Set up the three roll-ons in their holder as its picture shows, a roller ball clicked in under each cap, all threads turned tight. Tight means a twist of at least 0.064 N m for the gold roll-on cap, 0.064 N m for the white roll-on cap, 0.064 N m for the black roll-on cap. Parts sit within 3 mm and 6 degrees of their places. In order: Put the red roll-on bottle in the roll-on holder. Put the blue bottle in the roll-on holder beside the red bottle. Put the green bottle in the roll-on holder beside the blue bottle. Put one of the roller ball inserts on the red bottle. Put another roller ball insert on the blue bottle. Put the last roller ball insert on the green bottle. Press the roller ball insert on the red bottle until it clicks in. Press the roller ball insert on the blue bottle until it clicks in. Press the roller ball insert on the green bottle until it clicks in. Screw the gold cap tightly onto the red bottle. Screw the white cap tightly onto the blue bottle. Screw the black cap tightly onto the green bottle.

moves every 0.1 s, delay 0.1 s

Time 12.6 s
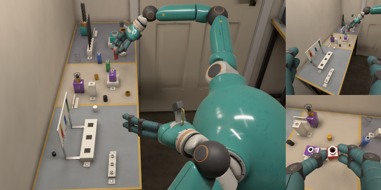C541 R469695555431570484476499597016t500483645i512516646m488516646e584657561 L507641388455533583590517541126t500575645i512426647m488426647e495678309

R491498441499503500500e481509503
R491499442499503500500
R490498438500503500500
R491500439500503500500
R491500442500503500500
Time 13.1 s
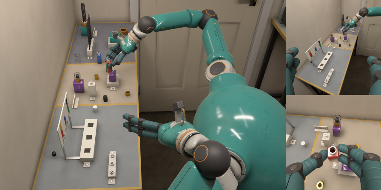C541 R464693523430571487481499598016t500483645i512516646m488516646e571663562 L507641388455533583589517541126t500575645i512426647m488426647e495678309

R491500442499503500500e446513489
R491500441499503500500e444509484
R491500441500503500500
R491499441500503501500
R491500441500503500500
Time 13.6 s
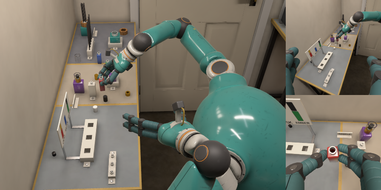C541 R459693492430571491487500599016t500483645i512516646m488516646e542670556 L507640388455533583589517541126t500575645i512426647m488426647e495678309

R492500441500503500500
R492500441500503500500
R491500442500503500500e458490452
R491501441500503501500e463487447
R492503442500502501500e468491444
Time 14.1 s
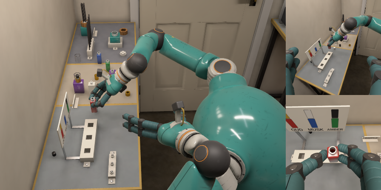C541 R454693459429571495493500600016t500483645i512516646m488516646e513670532 L507641388455533583589517541126t500575645i512426647m488426647e495678308

R492508444500502500500
R493521451500502500500
R494532460
R497534476
R499530491
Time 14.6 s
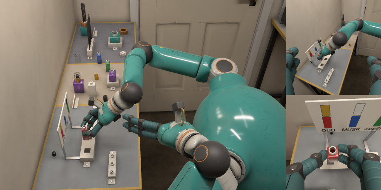C541 R449704430429570499497499600016t500483645i512516646m488516646e499673503 L507641388455533583589517541126t500575645i512426647m488426647e495678308

R500518499
hold
hold
hold
R501507503500501500500
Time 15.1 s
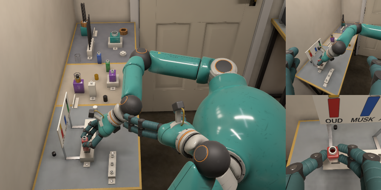C541 R449710429429570498497499600016t500483645i512516646m488516646e499675503 L507641388455533583590517541126t500575645i512426647m488426647e495678309

R501514505500503500500
R500516504
R500515501
R501515500
R501513500
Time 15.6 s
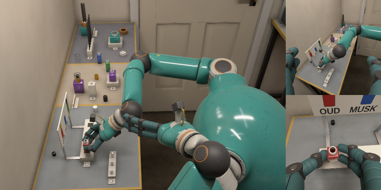C541 R449717430429570500500499600016t500483645i512516646m488516646e499679504 L507641388455533583590517541126t500575645i512426647m488426647e495678309

R500508500
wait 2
Rt500511496i500492497m500491497
Rt500504499i500497499m500497499
Rt500499500i500501500m500501500
Rt500498500i500502500m500502500
Rt500497500i500503500m500503500
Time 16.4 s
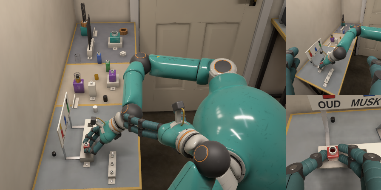C541 R449720430429570500500499600019t500481645i512517647m488517647e499681504 L507641388455533583590517541126t500575645i512426647m488426647e495678309

Rt500496500i500504500m500504500
Rt500492500i500507500m500507500
Rt500495500
hold
hold
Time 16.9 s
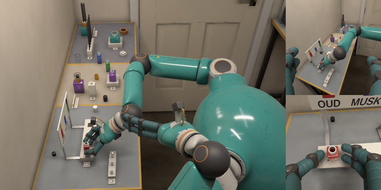C541 R449720430429570500500499600032t500474645i512523647m488523647e499681504 L507641388455533583590517541126t500575645i512426647m488426647e495678309

Ri500501500m500501500
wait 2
R500484500
R500468502
R499461515
R499462531
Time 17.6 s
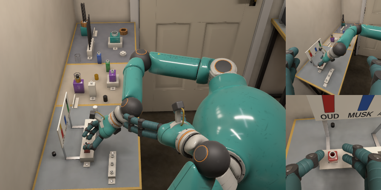C541 R449711431429570500500500600034t500474645i512525647m488525647e499677504 L507641388455533583590517541126t500575645i512426647m488426647e495678309

R498472546
R498485555500501500500
R498494559
R498497560500501499500
R497499560
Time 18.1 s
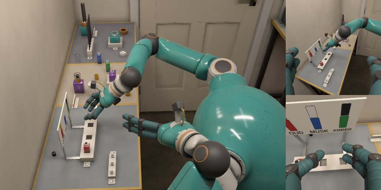C541 R448700462429570501501500600034t500474645i512525647m488525647e512672531 L507641388455533583590517541126t500575645i512426647m488426647e495678309

R497499561500501500500
R498499560500502500500
R498499560e541496534
R498499560e542495530
R498498561500501500500e542495525
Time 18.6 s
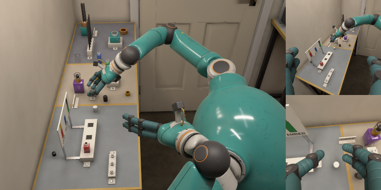C541 R448699492429570502502500600034t500474645i512525647m488525647e529671549 L507641388455533583590517541126t500575645i512426647m488426647e495678309

R498498560e539495520
R498498560500501500500e536494516
R498500560
R498498560500501500500
R498499560500502500500
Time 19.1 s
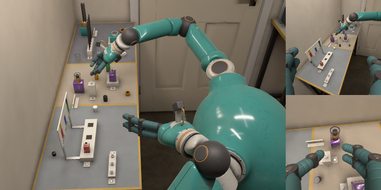C541 R447698525429571503504500600034t500474645i512525647m488525647e550669559 L507640388455533583590517541126t500575645i512426647m488426647e495678309

R498498560
R498499560
R498499560500501500500
R498500560
R498502560501501500500
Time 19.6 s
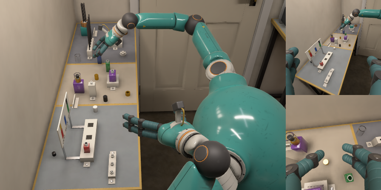C541 R446698558429571504506500600034t500474645i512525647m488525647e560668562 L507641388455533583590517541126t500575645i512426647m488426647e495678309

R499510556e495504500
R499519549e493507500
R499525532e496508500
R500528514500501500500
R500518504
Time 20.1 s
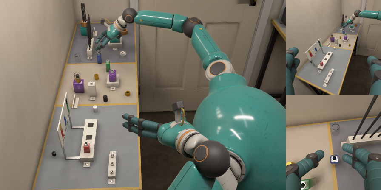C541 R445708583429571505507500600034t500474645i512525647m488525647e558672562 L507641388455533583590517541126t500575645i512426647m488426647e495678309

R500506500
hold
hold
R501508499
R501515497
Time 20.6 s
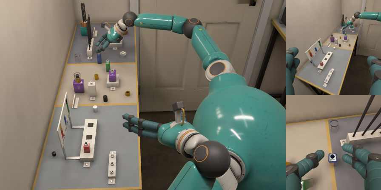C541 R445710583429570505507500600034t500474645i512525647m488525647e559673562 L507640388455533583590517541126t500575645i512426647m488426647e495678309

R501517497
R501516499
R501516500
R500515500
R500509500
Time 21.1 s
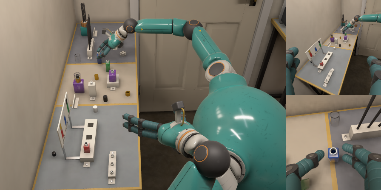C541 R446719582429571505507500600034t500474645i512525647m488525647e559675563 L507641388455533583590517541126t500575645i512426647m488426647e495678309

hold
hold
R499499500t500504500i500496500m500496500
Rt500505500i500495500m500495500
Ri500495500m500495500
Rt500505500i500495500m500495500
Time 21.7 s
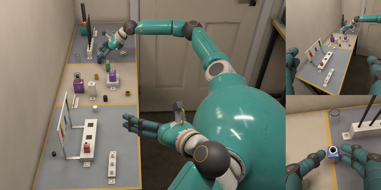C541 R445720582429571505507500600027t500478645i512521647m488522647e559676563 L507641388455533583590517541126t500575645i512426647m488426647e495678309

Rt500505500i500495500m500495500
Ri500495500m500495500
Rt500505500i500495500m500495500
Rt500502499i500498499m500498499
Rt500508497i500494498m500494498
Rt500514494i500490496m500490496
